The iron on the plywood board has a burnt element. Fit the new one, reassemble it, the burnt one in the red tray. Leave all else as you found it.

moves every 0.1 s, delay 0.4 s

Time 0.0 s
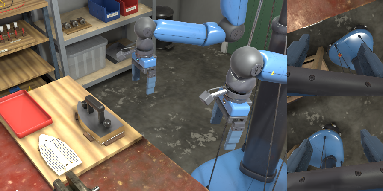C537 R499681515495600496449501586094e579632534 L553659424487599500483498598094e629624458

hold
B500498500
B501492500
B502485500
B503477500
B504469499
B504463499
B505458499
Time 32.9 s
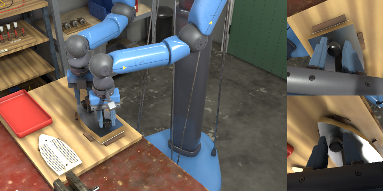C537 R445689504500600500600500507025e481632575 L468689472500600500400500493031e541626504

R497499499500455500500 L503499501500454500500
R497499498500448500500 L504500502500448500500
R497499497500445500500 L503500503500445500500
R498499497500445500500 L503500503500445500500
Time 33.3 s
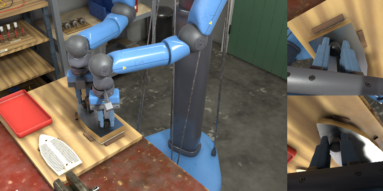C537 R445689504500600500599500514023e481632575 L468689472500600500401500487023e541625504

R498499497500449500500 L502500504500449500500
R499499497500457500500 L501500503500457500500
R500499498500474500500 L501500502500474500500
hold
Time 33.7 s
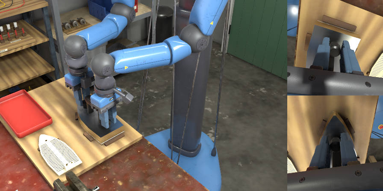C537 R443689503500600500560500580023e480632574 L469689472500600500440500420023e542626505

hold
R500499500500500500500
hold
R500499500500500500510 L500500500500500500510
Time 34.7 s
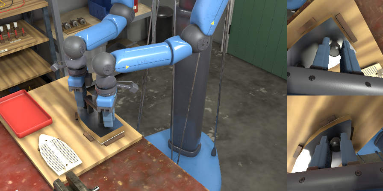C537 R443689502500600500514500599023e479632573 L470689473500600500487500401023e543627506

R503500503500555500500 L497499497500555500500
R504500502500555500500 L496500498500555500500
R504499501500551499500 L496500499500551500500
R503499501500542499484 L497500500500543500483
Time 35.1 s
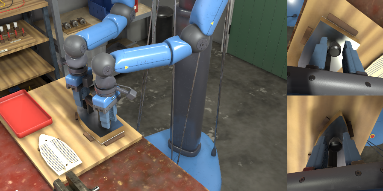C537 R443689503500600500557500582031e480632574 L469689473500600500443500418031e542626505

R502500501500524500500 L499499500500524500500
R501500500500503500500 L500499500500502500500
R499500500500482500500 L502500500500482500500
R497500500500466500500 L502500500500466501500
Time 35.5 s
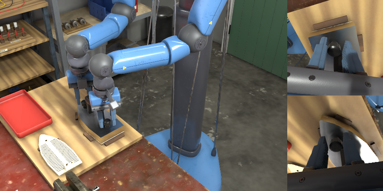C537 R445689504500600500599500515031e481632575 L468689472500600500401500484031e540625504

R497500499500455500500 L503500501500454500500
R497500498500448500500 L504500502500448500500
R497500497500445500500 L503500503499445500500
R498500497500444500500 L503500503500445500500
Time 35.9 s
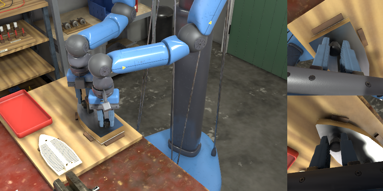C537 R445689504500600500600500506023e481632575 L468689472500600500400500494024e540625504

R498500497500449500500 L502500504500450500500
R499500497500457500510 L501500503500457500510
R500500498500477500508 L501500502500476500508
R500500500500498500500 L500500500500497500500
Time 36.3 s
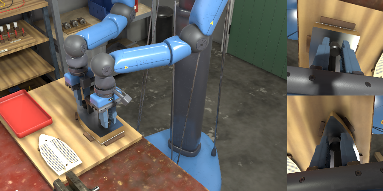C537 R443689503500600500568500573023e480632574 L469689472500600500432500426024e542626505

R501500502500518500500 L500500499500518500500
R501500503500533500500 L499500498500534500500
R502500503500545500500 L499500497500546500500
R502499503500552500500 L498499496500552500500
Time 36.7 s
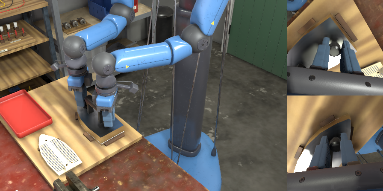C537 R443689502500600500515500599023e479632573 L470689473500600500485500401030e543626506

R503499503500555500500 L497499497500555500500
R504500502500555500500 L496500498500555500500
R504500501500551500500 L496500499500551500500
R503500500500543500484 L497500500500543500483
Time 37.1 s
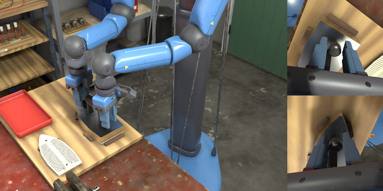C537 R443689503500600500557500582031e480632574 L469689473500600500443500418032e542626505

R502500500500524500500 L499500500500523500500
R501500501500503500500 L500499500500502500500
R499499500500482500500 L501499500500482500500
R497499500500466500500 L502499500500467500500
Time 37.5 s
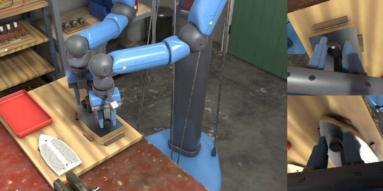C537 R445689504500600500599500515031e481632575 L468689472500600500401500485032e540625504

R496500499500455500500 L503499501500455500500
R496500498500448500500 L504499502500448500500
R497500497500445500500 L503499503500444500500
R498500497500445500500 L503499503500445500500
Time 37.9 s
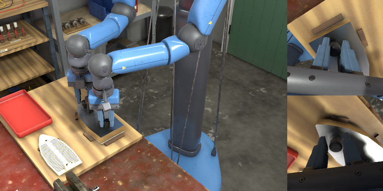C537 R445689504500600500600500506031e481632575 L468689472500600500400500493023e540625504

R498500497500449500500 L502499504500450500500
R499499497500457500500 L501500504500457500500
R500498498500475500500 L501499502500474500500
R500497500500491500500 L501497501
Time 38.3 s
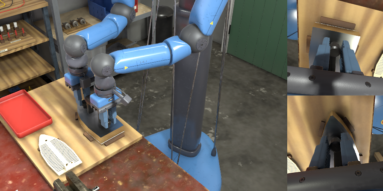C537 R443689503500600500568500573024e480632574 L469689472500600500432500426023e542626505

L501498500500499500500
L500499500
hold
hold
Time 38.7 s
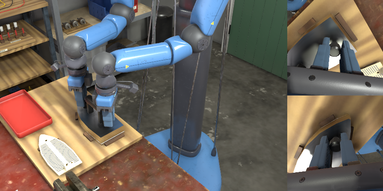C537 R443689502500600500514500599024e479632573 L470689474500600500487500401023e543627506

hold
R500498500500502500510
R500499501500506500508
R501500502500519500500
R501500503500534500500
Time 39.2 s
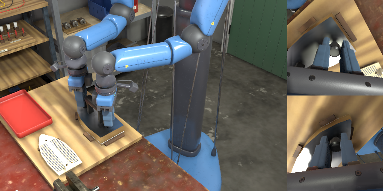C537 R443689502500600500512500599024e479632573 L470689473500600500487500401023e543627506

R502500504500545500500
R503500504500552500500
R503500503500555500500
R504500502500555500500
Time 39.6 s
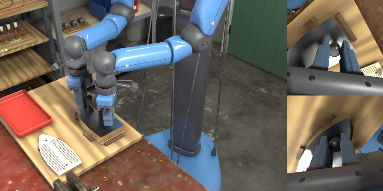C537 R443689502500600500526500597024e479632573 L470688474500600500487500401023e543626506

R504500501500551500500
R503500500500543500483
R502500500500524500500
R501499500500503499500
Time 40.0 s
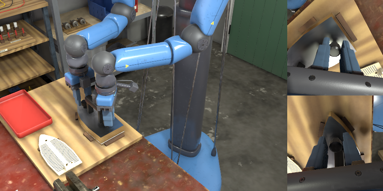C537 R444689504500600500585500552032e480632575 L470689474500600500487500401023e543627506

R499499500500482499500
R497500500500466500500
R497500500500455500500
R496500499500448501500
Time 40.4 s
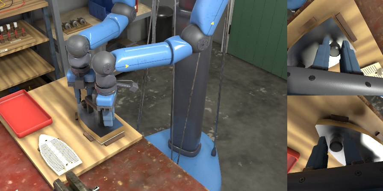C537 R445689504499600500600501495032e481632575 L470689474500600500487500401023e543627506

R497500498500444501500
R497500497500445500500
R498500497500450500500
R499500497500457500500
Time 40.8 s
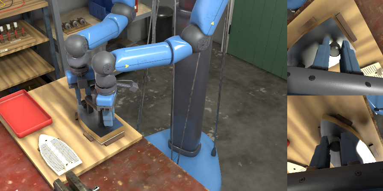C537 R444689503501600500592500539024e480632575 L470688474500600500487500401023e543627506

R499499498500474500500
R500497499500491500500
hold
hold
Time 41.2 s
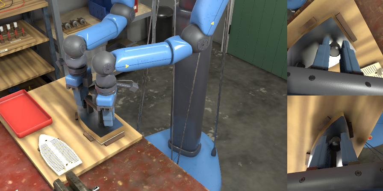C537 R443689502500600500535500594024e480632573 L470689474500600500487500401023e543627506

R500500501
hold
hold
hold
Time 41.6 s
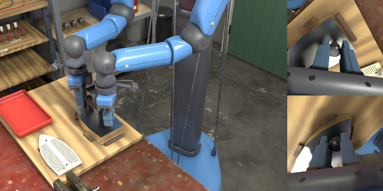C537 R443688502500600500512500599024e479632573 L470689474500600500487500401023e543627506

hold
hold
R501499500
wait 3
R499491499500501500500 L499491499500501500500
R496484497500505500500 L496484496500505500500
R486488489500517500500 L486488487500517500500
R477497482500529500500 L474496478500529500500
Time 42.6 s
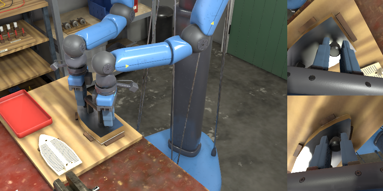C537 R443688502500600500512500599024e479632573 L470688474500600500487500401023e543627506

R470501477500536500500 L467501472500536500500
R468505475500537500500 L466505470500537500500
R474514479500531500500 L472514475500531500500
R482523486500523501500 L480522483499523501500
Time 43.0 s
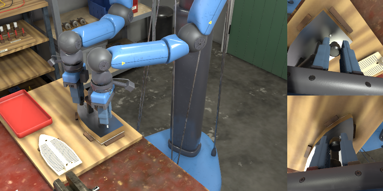C537 R439684499500600500530500595024e478632570 L465684470500600500470500405023e540625504

R491526494500513501500 L491525492499513501500
R499523499 L499524498
R501517501 L501518501
R501511500 L501511501
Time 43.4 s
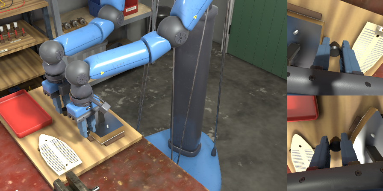C537 R426689489501600500572499569024e469629558 L452689458501600501428501431023e523614494

R500506500 L500506500
R500503500500500500510 L500504500500500500511
hold
hold
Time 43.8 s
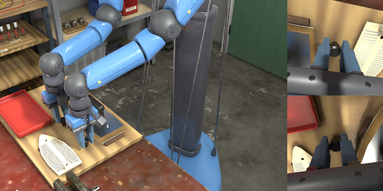C537 R425698488500600500577500563024e467628555 L451698457500600500423500436023e516608490

hold
hold
hold
hold
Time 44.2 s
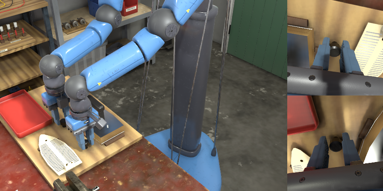C537 R425699488500600500577500563034e467628555 L451699457500600500423500436023e515606490

hold
R500489500500505500500 L500489500500494500500
R500478500499513500500 L500479500500487500500
R501472502498523498500 L502474499502476502500
R502471504496533495504 L504473498504466504503
R502476505495539493500 L506479497506461506500
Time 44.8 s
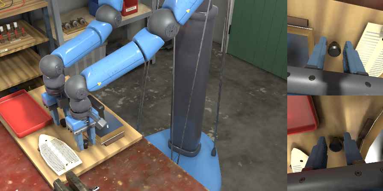C537 R425699488500600500577500563034e467628555 L451699457500600500423500436034e515607490

R502483506495541490507 L507487496508458506504
R501486506495542488500 L507491495510457506500
R501486507496542487503 L506491494511458505504
R502485507497542485500 L507490495512458504500
